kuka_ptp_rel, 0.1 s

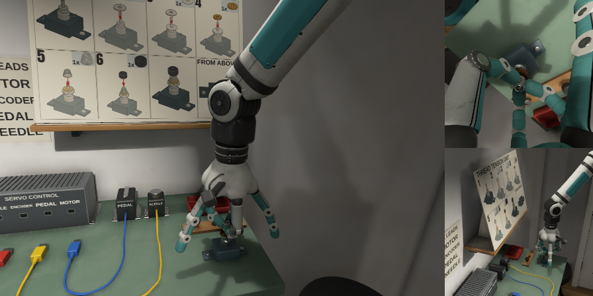R joints -60 41 99 0 39 35, 331 479 59, 0 0 -100, 91 42 0, 11, tips 0 -12 132, 93 -31 144, 8 12 132, -8 12 132, -89 -29 145. Torso joints 743. Camera -93 435 368, 94 13 -31, 16 -99 5

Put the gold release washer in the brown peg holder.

PTP_REL {A1 -0.02, A2 0.24, A3 -0.07, A4 0.00, A5 -0.18, A6 0.01}
GRIP(0.4)
